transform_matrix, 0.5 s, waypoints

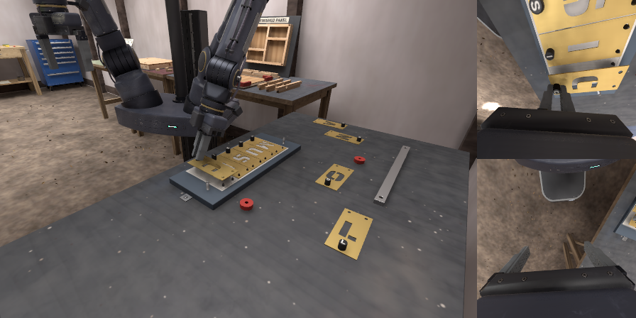R 382 -98 279, 0 0 -100, 0 100 0, 110. L 383 258 62, 29 -25 -92, 65 76 0, 14. Base. Camera 920 524 372, -84 -24 -48, -27 96 0
right matrix: -1.000 0.000 -0.002 0.382 0.000 1.000 -0.001 -0.098 0.002 -0.001 -1.000 0.279; gripper: 0.110
left matrix: -0.704 0.646 0.294 0.383 0.597 0.763 -0.248 0.258 -0.385 0.001 -0.923 0.062; gripper: 0.014
base: 0.000 0.000 0.000

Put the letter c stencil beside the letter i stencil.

right matrix: -1.000 0.000 -0.001 0.382 0.000 1.000 -0.001 -0.098 0.001 -0.001 -1.000 0.279
left matrix: -0.705 0.645 0.294 0.382 0.597 0.764 -0.245 0.258 -0.382 0.003 -0.924 0.051; gripper: 0.000
base: 0.000 0.000 -0.001
